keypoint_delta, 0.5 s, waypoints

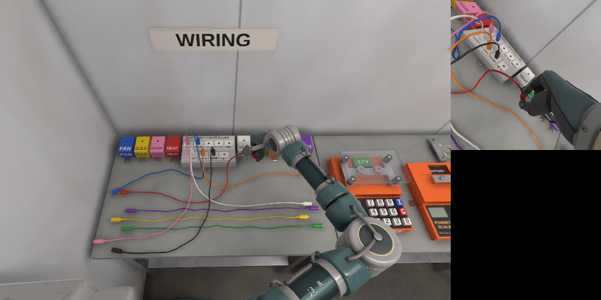R 120 789 486, 1 99 -11, -34 10 93, 2, tips 15 36 124, 16 60 126, 7 45 62, -10 42 56, -22 42 51. Base. Camera 910, 1 84 54, 100 -1 0

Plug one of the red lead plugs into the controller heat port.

R467504545421483478420481468t502515495i503483494m500500500r500500500l501499500 B500500500
